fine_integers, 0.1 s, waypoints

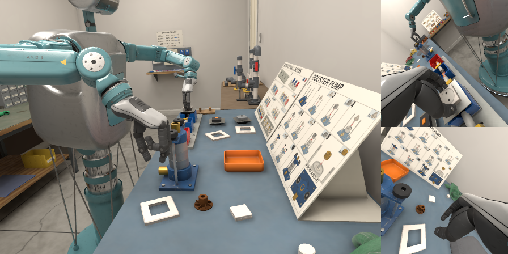R 422 -472 154, 0 1 -100, 97 -25 0, 10, tips 15 29 124, 16 64 125, 6 43 74. L 393 240 90, -1 0 -100, -1 100 0, 40, tips 15 -19 124, 21 -73 125, 4 -74 125. Base. Camera 580 -957 382, -14 94 -31, 99 13 -7
42181,-47218,15374,-24801,-19195,-95,1041,1510,2855,12449,1559,6443,12519,607,4349,7423,39251,24023,8966,123,-31328,-37,3968,1518,-1898,12421,2125,-7330,12516,415,-7403,12488,0,0,0

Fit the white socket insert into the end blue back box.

42180,-47219,15372,-24800,-19196,-96,1022,1529,2863,12451,1536,6499,12596,568,4360,7420,39247,24023,8466,-21,-31339,-51,2515,1713,-3924,12007,2085,-5994,12233,424,-6684,12311,15,-6,-2
